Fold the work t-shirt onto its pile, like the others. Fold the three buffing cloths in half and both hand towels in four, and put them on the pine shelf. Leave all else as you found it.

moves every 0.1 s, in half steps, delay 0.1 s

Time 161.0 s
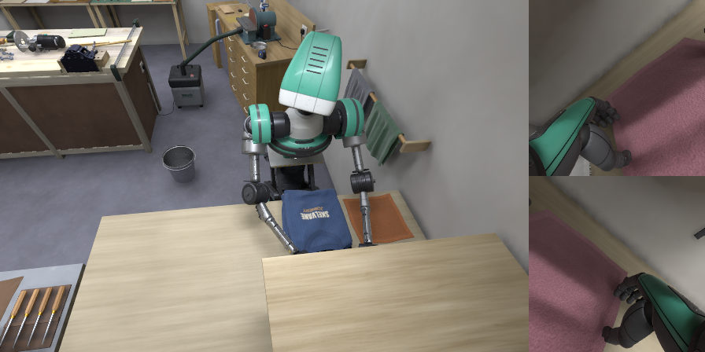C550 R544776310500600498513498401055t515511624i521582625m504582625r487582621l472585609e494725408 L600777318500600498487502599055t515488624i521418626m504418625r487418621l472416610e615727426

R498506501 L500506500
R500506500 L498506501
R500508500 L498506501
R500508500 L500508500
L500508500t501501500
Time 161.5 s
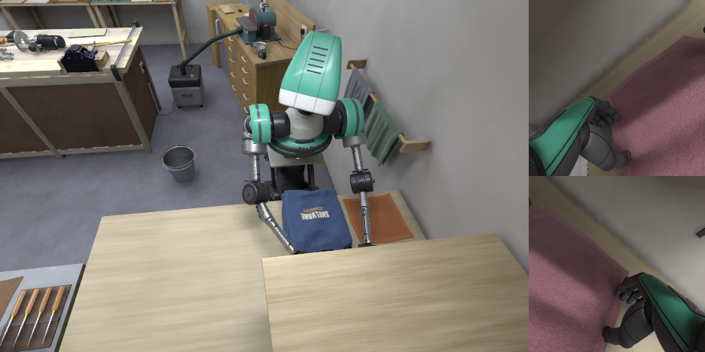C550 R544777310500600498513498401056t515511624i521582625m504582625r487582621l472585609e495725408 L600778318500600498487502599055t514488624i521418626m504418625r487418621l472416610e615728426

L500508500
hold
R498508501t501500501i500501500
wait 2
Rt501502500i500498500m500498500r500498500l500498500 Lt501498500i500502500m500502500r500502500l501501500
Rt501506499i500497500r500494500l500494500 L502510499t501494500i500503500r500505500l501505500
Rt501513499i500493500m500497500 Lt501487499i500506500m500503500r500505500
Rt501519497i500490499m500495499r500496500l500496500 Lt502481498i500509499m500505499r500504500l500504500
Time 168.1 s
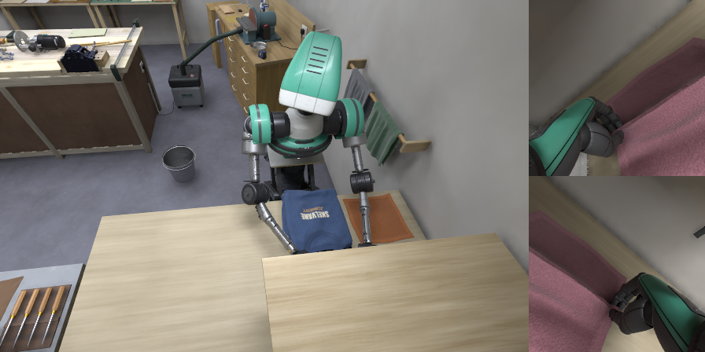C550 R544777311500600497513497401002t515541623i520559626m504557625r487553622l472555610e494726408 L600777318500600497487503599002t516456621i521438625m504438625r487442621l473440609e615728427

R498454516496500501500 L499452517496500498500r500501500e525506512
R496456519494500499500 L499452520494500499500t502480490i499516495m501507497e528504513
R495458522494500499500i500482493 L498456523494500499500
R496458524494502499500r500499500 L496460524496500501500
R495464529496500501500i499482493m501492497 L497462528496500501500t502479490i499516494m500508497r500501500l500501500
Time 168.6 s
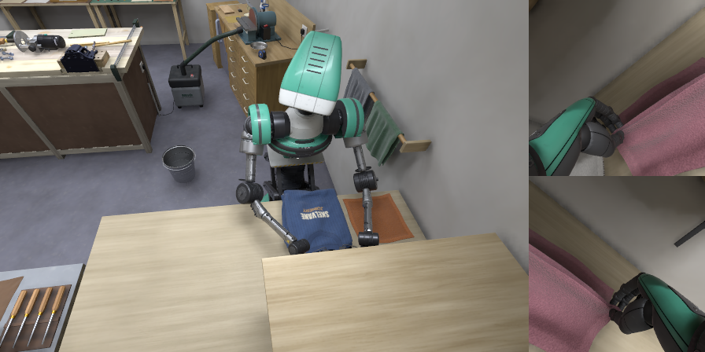C550 R543765315501600491513491401002t516541623i522559626m503557625r487552622l472554610e487729411 L599765323502600491487509599002t516456622i521439625m504439625r487443621l473441609e621731431

R498464533496500501500 L496464534494500499500
R497466535496500501500 L495466537494500499500
R495468537496500501500t502525488 L496470538497500499500
R495472539497500499500 L495472539
R496474541 L493474540500500500500
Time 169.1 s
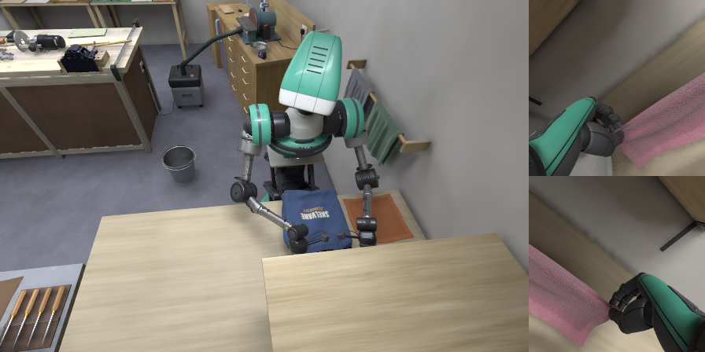C550 R542756324501599486512486402001t517541623i522559626m504556625r488552622l472554610e481733415 L598756332502599486487514598002t516456622i522439625m504439625r488444621l473442609e626735437

R495478544 L494478542
R497480543 L494480542
R497484535l500499500 L495486537
R496490527 L496490527
R498496516 L498496516
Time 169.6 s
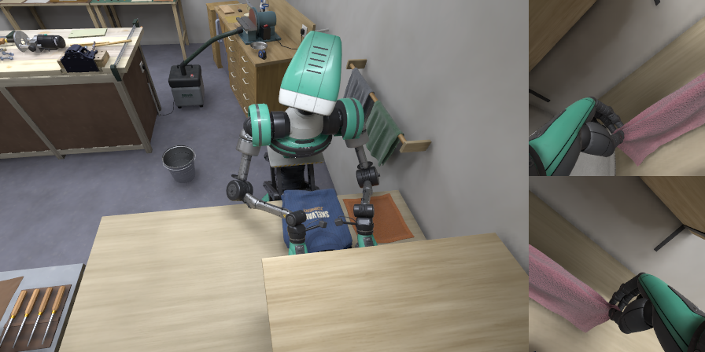C550 R540750335502599485512485402001t517541623i522559626m504556625r488552622l472553610e476735419 L597750343502599486487514598002t516456622i522439625m504439625r488444621l473442609e629738443

Re493496497
hold
hold
hold
hold
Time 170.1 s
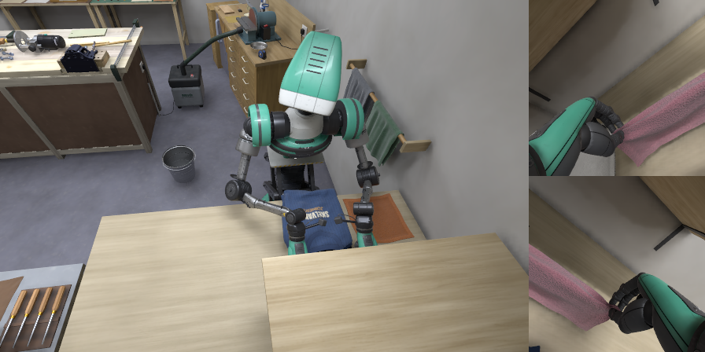C550 R540750336501599486512486402001t517541623i522559626m504556625r488552622l472553610e474735419 L597750344502599487487514598002t516456622i522439625m504439625r488444621l473442609e630738444

hold
hold
hold
hold
R498494508 L498494508497500499500
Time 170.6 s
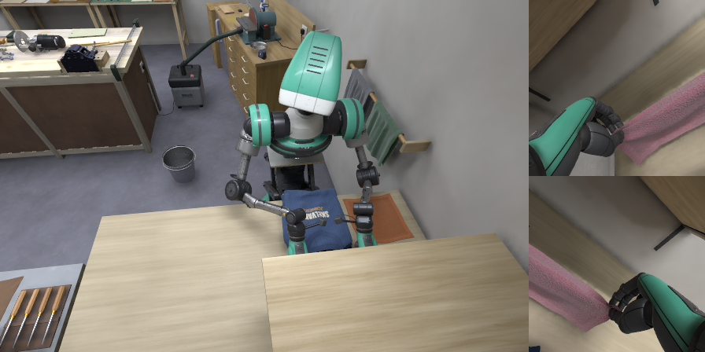C550 R540750336501599486512486402001t517541623i522559626m504556625r488552622l472553610e474735419 L597750344502599487487514598002t516456622i522439625m504439625r488444621l473442609e630738444

R497486517496498501500 L496486519494500499500
R493474526492498498500 L494476528492500498500
R490466533492500498500 L492468532490502499500
R490462528490500499500 L491462530490502499500
R490458521490498499500 L494458523490500499500
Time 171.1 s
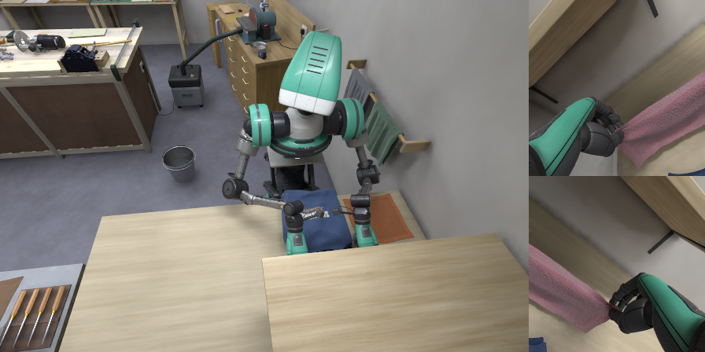C550 R539744342503598480513480403001t517542623i522559626m504557625r488552622l472553610e471736421 L595744349503598480488520597002t516455622i522439626m504439625r488444621l473442609e632740447

R488456515490500499500 L491456515490500499500
R490456511490500499500t502525488 L490458511490500499500e506494494
R492464505492500498500 L490464507492500498500
R492474503494500499500 L493472504494500499500t502479490
R497486502 L497484502
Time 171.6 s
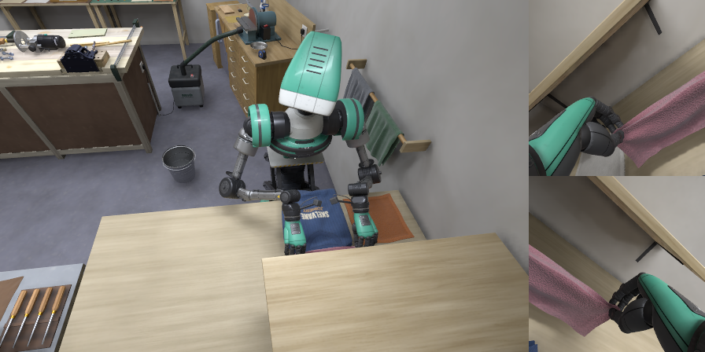C550 R536733345504596471512471405001t517542623i523559626m504557625r488552622l472553610e467735422 L593733352504596471488529595001t517455622i522438626m504439625r488444621l473442609e633739448

Ri497481492 Li498517494
Lm501509496r500501500l500501500
hold
R500498500 Li500518493
R498492501 L500494500
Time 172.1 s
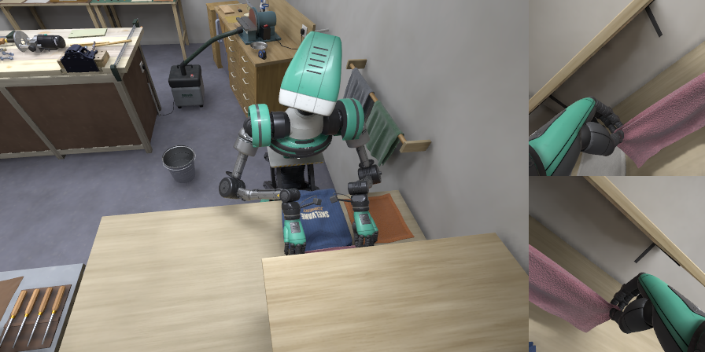C550 R536732345504596471513471405001t515542623i520559626m504557625r488552622l472553610e467735422 L593732353504596471488529595001t516455622i520438626m504439625r488445621l473443609e633739447

R498482501e507490507 L500482500t502479489e491488504
R500470500e512478514 L500470500497500499500e485476510
R500460500e513466516 L501458502e486464512
R499456503e513464513 L501456504e487460509
R498448501498500501500e514460510 L501448502e485456503
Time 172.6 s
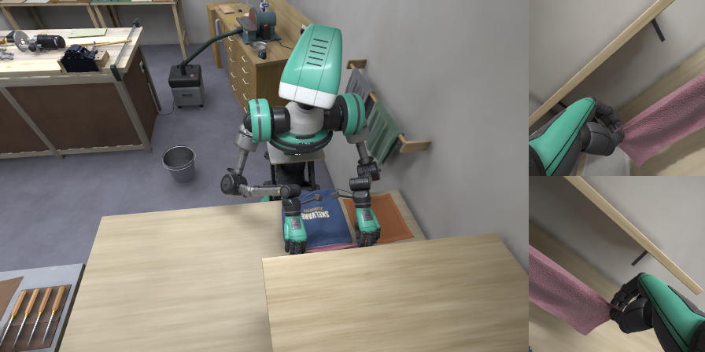C550 R536724345504596471513470405001t515542623i520559626m504557625r488552622l472553610e469730423 L593724353504595470488531594001t517455622i522438626m504439625r488445621l473443609e630734448

R500450500e511460510 L500450500e488456503
R500454500e510460508 L500454500e491456504
R500460500e507460510 L500460500e492458505
R500462500e507460510 L500462500e493458507
R500460500e505460508 L500460500e493458507
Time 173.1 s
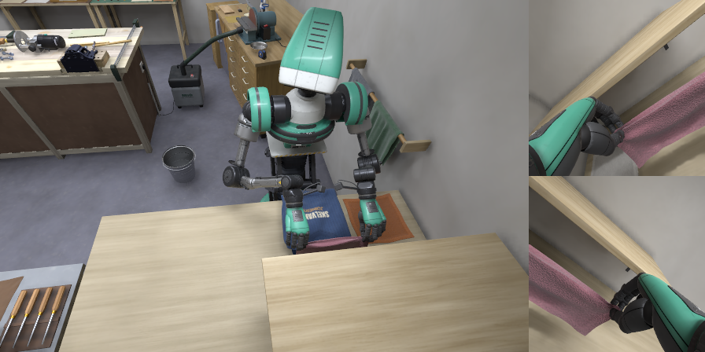C550 R536712345504595470513470406001t515542623i520559626m504557625r488552622l472553610e472719426 L593712353504595470488530595001t517455622i522438626m504439625r488445621l473443609e627722449

R498458501e507460507 L500458500e492458505
R498460501e505460508 L500462500e492460505
R500460500e505460508 L500462500e493460504
R500460500e507460507 L500460500e493458504
R500460500e507460507 L503458501e493458504
